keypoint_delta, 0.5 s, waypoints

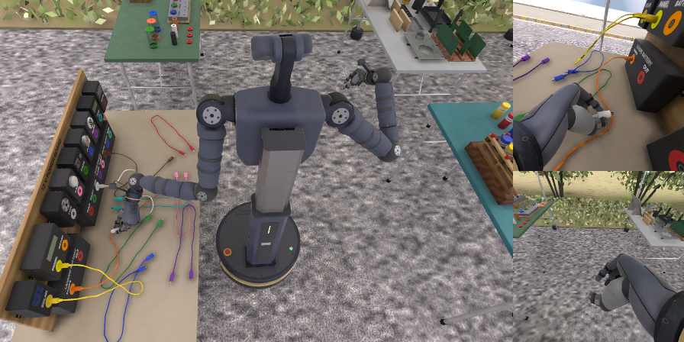R 485 940 1165, -51 85 15, 27 0 96, 13, tips 15 27 124, 16 67 126, 6 43 74, -10 40 66, -22 39 60. L -521 1242 530, -62 71 -33, -46 0 89, 2, tips 16 -35 124, 16 -60 126, 7 -44 63, -10 -42 56, -22 -42 51. Base. Camera 2057, 5 82 56, 100 -6 0

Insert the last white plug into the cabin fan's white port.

R500500500502500504499500495t500500500i500500499m500500500r500500500l500500500 L507387485494500523485500528t501482494i502518494m500499499r500498499l500500500 B500500500
